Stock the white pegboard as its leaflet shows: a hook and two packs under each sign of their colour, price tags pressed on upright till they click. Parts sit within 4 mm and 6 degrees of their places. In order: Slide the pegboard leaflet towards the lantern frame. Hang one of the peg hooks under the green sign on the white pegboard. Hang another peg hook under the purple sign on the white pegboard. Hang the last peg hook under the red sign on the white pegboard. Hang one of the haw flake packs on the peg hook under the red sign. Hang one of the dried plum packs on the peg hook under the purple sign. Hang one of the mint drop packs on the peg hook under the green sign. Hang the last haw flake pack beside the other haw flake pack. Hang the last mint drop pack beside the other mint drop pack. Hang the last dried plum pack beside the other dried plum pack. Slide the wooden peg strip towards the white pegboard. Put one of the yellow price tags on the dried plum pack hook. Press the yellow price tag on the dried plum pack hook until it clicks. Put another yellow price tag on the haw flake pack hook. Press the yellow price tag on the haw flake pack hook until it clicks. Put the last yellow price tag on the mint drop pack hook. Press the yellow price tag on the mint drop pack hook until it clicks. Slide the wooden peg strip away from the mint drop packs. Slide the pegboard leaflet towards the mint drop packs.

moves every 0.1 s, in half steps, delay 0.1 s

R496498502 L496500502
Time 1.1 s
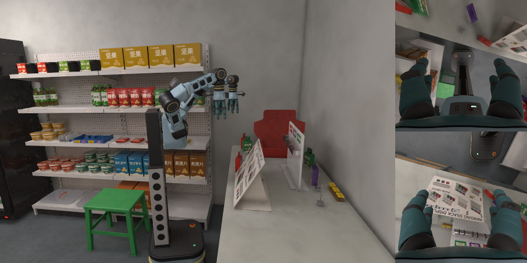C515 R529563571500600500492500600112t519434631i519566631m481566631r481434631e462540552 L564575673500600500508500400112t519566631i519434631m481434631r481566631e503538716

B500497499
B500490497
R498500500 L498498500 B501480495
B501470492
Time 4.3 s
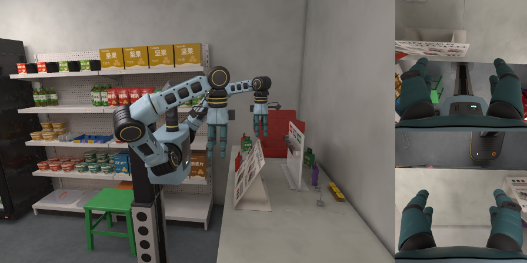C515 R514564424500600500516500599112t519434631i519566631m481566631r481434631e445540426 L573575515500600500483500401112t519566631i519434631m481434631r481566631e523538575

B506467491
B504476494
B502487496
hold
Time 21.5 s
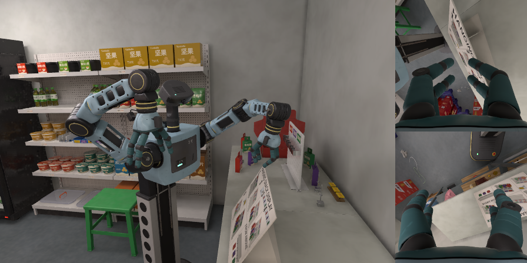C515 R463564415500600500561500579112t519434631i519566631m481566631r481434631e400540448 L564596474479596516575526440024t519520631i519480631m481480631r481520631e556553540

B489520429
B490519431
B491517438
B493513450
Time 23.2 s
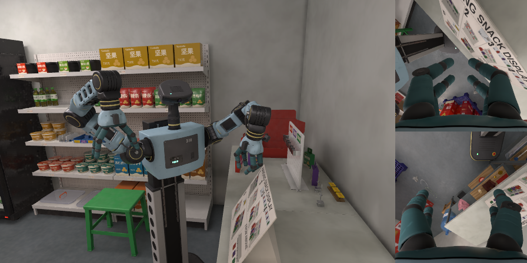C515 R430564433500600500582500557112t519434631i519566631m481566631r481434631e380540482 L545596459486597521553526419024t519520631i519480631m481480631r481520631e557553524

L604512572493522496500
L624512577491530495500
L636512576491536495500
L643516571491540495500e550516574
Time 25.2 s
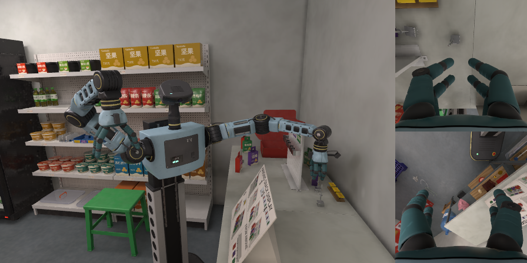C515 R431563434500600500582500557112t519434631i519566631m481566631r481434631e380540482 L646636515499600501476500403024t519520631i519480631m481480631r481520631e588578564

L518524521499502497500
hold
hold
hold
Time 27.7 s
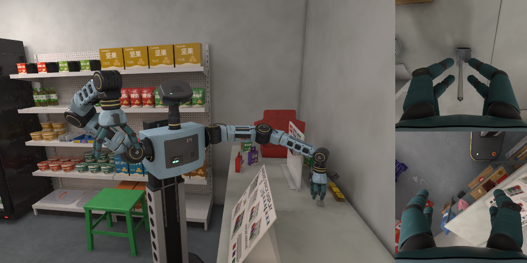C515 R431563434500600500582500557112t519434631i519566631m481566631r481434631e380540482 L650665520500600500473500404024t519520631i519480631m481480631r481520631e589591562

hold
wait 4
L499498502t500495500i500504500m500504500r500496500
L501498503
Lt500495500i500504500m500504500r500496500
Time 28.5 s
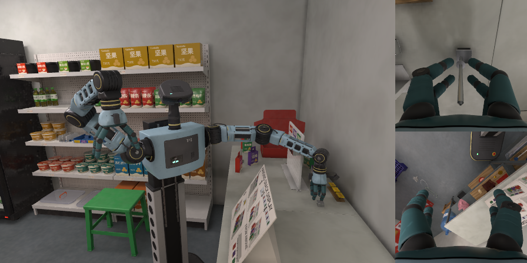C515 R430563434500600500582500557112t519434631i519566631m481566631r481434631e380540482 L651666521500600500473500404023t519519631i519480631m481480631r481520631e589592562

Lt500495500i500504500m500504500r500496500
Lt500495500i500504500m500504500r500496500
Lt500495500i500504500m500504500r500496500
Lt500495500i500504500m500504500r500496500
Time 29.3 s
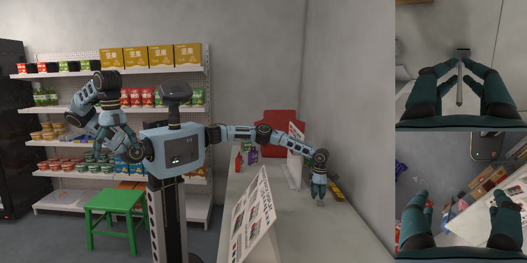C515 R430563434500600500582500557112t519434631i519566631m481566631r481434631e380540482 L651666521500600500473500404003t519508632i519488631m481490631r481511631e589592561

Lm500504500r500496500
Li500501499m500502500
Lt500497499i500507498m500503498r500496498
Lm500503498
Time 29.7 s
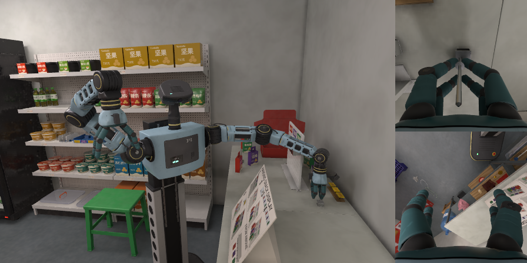C515 R430563434500600500582500557112t519434631i519566631m481566631r481434631e380540482 L651666521500600500473500404004t519508631i519488631m481493631r481507631e589592561

Lt500496499
L497484501m500504498
L497458501r500496498
L488424500t500496498
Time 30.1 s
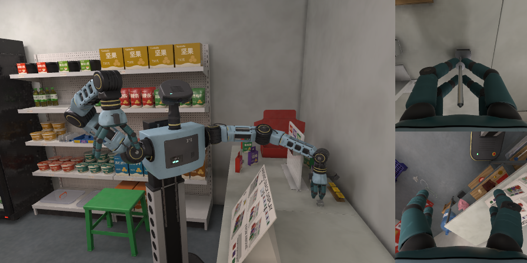C515 R431563434500600500582500557112t519434631i519566631m481566631r481434631e380540482 L651666521500600500473500404002t519507631i519490631m481493630r481507630e589592561

L475394500i500506497m500504498
L458374493i500507497m500505498
L445364483t500496498i500508497r500495498
L436362471t500495498m500506497r500494497
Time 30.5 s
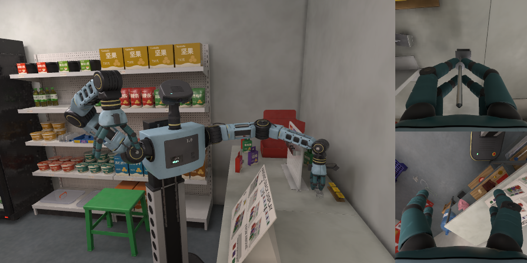C515 R431563434500600500582500557112t519434631i519566631m481566631r481434631e380540482 L649654520500600500473500404001t519507631i519490631m481494630r481506630e589584568

L428364460499498502500
L424368451494494503500
L420372442486486504500m500506498
L417380435478478506500e489460508
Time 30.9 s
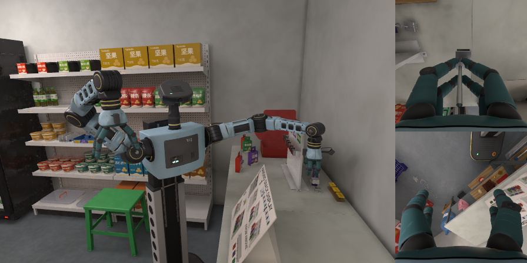C515 R430563434500600500582500557112t519434631i519566631m481566631r481434631e380540482 L637628514501600498475498403001t519507630i519490631m481494630r481506630e587577574

L414386429471474507500e491466509
L413392422467470506500e491472509
L412398416460468505500e492478509
L410406411457464503500
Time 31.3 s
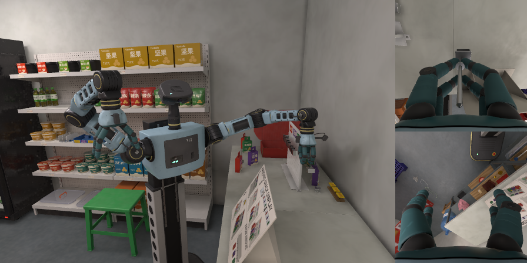C515 R430563434500600500582500557112t519434631i519566631m481566631r481434631e380540482 L623609502500599484488484402001t519507630i519490631m481494630r481506630e586572576

L407412404453462501500
L407420400451458498500
L407426395448456494500
L411436397449458492500
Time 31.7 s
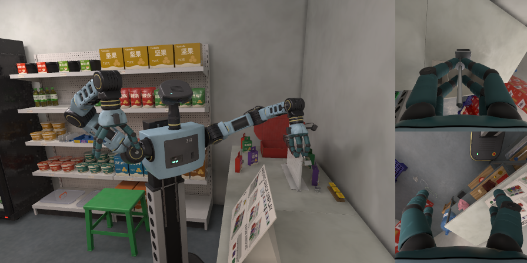C515 R430563434500600500582500557112t519434631i519566631m481566631r481434631e380540482 L608594486506591460509460409001t519507630i519490631m481494630r481506630e584569578

L418446401451460489500e491470483
L427460413457466487500
L442472428465470489500
L456482448473478492500
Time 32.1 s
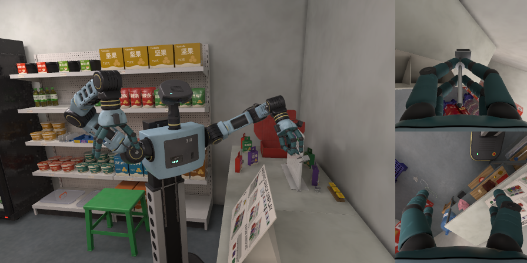C515 R430563434500600500582500557112t519434631i519566631m481566631r481434631e380540482 L595584469524577441526436428001t519507630i519490631m481494630r481506630e583564575

L470488463481486494500
L482492479487492495500
hold
L496498500
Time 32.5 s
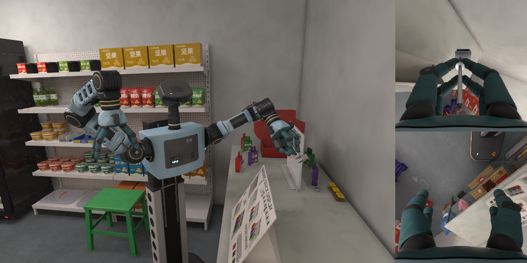C515 R430563434500600500582500557112t519434631i519566631m481566631r481434631e380540482 L590582462533568435530427439001t519507630i519490631m481494630r481506630e582561571

hold
hold
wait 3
L501500503
hold
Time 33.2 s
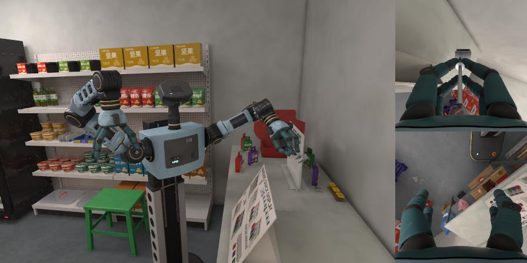C515 R430563434500600500582500557112t519434631i519566631m481566631r481434631e380540482 L589582461534567434530425440001t519507630i519490631m481494630r481506630e582561571

hold
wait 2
B495505502
B488514506
B478524510
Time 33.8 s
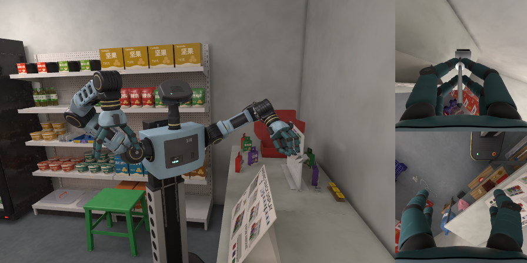C515 R431564434500600501582500558112t519434631i519566631m481566631r481434631e381540483 L590582462534567434530426440001t519507630i519490631m481494630r481506630e582561572

B470532513
B463539516
B459545518
B456548519
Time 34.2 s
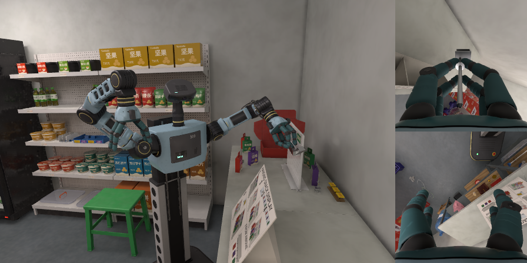C515 R439563453500600500579500561112t519434631i519566631m481566631r481434631e386540497 L597582487537567435533425442001t519507630i519490631m481494630r481506630e585562594

B455549520
B456547519
B459543518
B465538515
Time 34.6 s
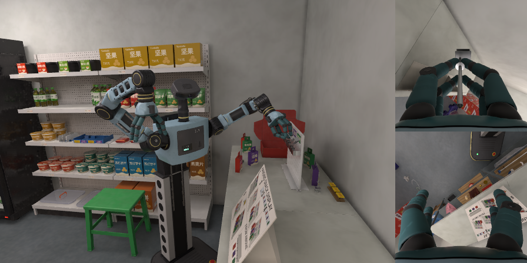C515 R450563479500600500576500565112t519434631i519566631m481566631r481434631e395540519 L606582521540567437536425444001t519507630i519490631m481494630r481506630e587561626

B472530513
B481521509
B490511505
B495507502
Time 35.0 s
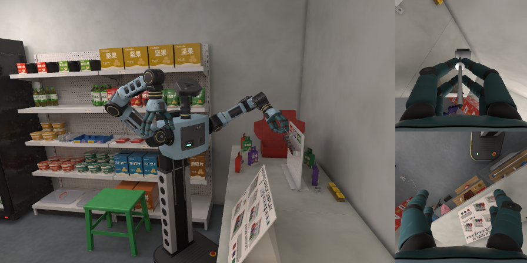C515 R456563494500600500574501568112t519434631i519566631m481566631r481434631e400540534 L610582541542566438538425445001t519507630i519490631m481494630r481506630e588561648

B493511503
B486521507
B478532511
B471541514
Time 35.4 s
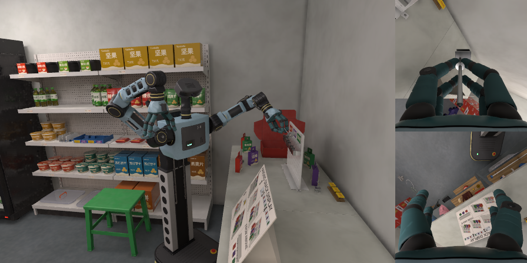C515 R459565497500600501573499569112t519434631i519566631m481566631r481434631e402540539 L612582547543567440538426445001t519507630i519490631m481494630r481506630e589561656

B466548517
B463553518
B462555519
B463554518
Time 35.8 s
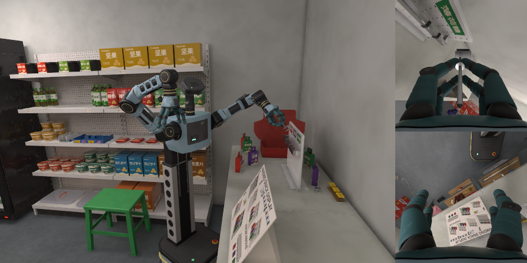C515 R468563521500600500570500572112t519434631i519566631m481566631r481434631e410540559 L619581577546566441541425447001t519507630i519490631m481494630r481506630e591561684

B465550517
B469544515
B474537513
B480528510
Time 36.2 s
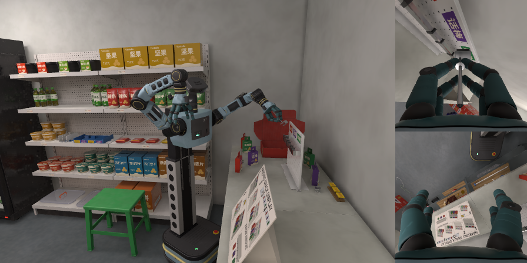C515 R479563548500600500566500575112t519434631i519566631m481566631r481434631e418540580 L627582613549566443544425450001t519507630i519490631m481494630r481506630e593561714

B488517506
hold
hold
hold
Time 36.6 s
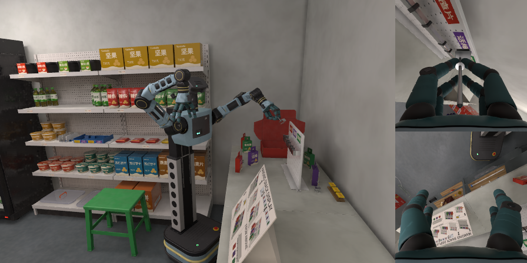C515 R481563556500600500565500576112t519434631i519566631m481566631r481434631e421540589 L628582622550566444544425450001t519507630i519490631m481494630r481506630e593561726

hold
hold
hold
hold
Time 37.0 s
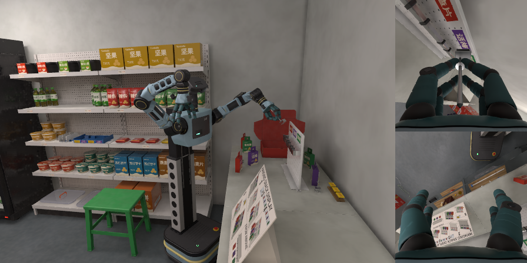C515 R481563554500600500565500576112t519434631i519566631m481566631r481434631e421540589 L628582621550567444544425450001t519507630i519490631m481494630r481506630e593561726

hold
hold
hold
hold
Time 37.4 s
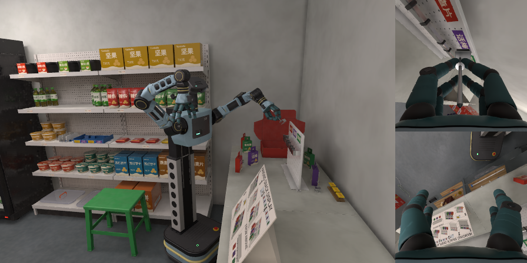C515 R481563554500600500565500576112t519434631i519566631m481566631r481434631e421540589 L628582621550567445544426450001t519507630i519490631m481494630r481506630e593561726

hold
L493494479496496496500
L488494449493490493500
L480498414484482485500
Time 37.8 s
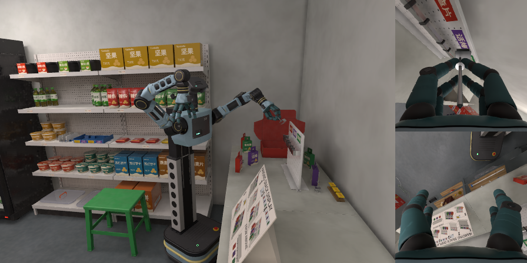C515 R481563555500600500565500576112t519434631i519566631m481566631r481434631e421540589 L628581619551566444544424451001t519507630i519490631m481494630r481506630e593561726

L477510391478472476500
L474528380474462467500
L474546377470454460500t500496498i500509496e484476338
L478564384468452452500e474498317
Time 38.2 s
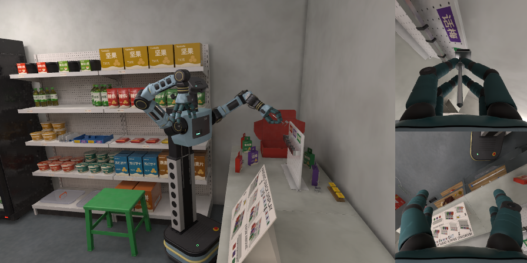C515 R481563554500600500565500576112t519434631i519566631m481566631r481434631e421540589 L625584602568552448540414468001t519506630i519490631m481494630r481506630e593556710

L484578396468452447500e464526307
L493586412474456447500
L497586428478460451500
L502582446484466459500
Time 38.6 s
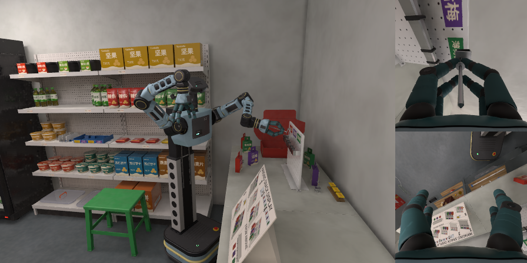C515 R481563554500600500565500576112t519434631i519566631m481566631r481434631e421540589 L624596584591522465520402491000t519507630i519490631m481494630r481506630e588558679

L505572463488472466500
L505556480493480476500
L506540491495488485500
L504522499
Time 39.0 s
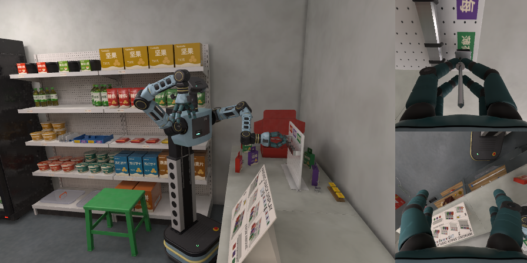C515 R481563554500600500565500576112t519434631i519566631m481566631r481434631e421540589 L625608578598503479503400499000t519507630i519490631m481494630r481506630e580572659

L501510501499498496500
hold
hold
hold
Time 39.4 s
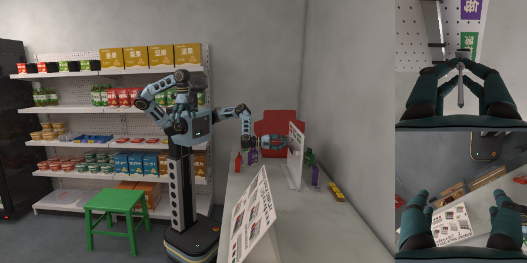C515 R481563554500600500565500576112t519434631i519566631m481566631r481434631e421540589 L625610577598500481500400500000t519507630i519490631m481494630r481506630e579576657

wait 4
L500498506
hold
hold
L501498504
hold
hold
hold
